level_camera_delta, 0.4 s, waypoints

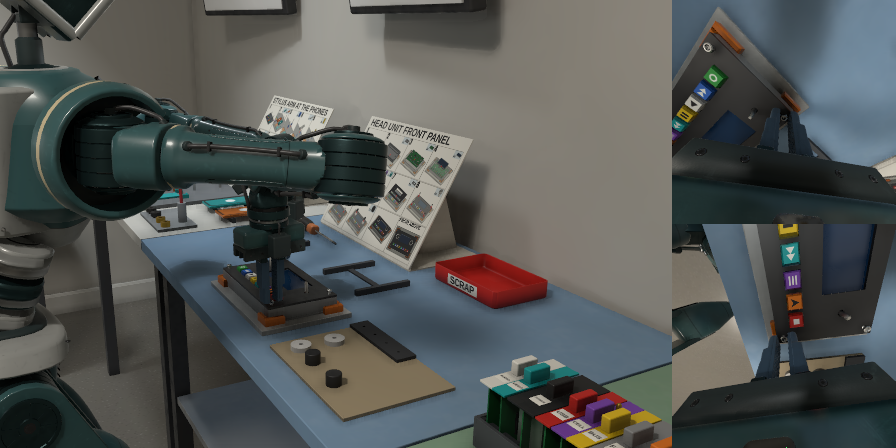R -111 447 1140, 0 100 0, 84 0 55, 13. L -110 454 1377, 0 100 -1, 48 1 88, 13. Base. Camera 507, 0 27 96, 100 0 0

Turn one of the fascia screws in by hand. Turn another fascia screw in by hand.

R500500501500396501500 L500500500500396501500 B500500500
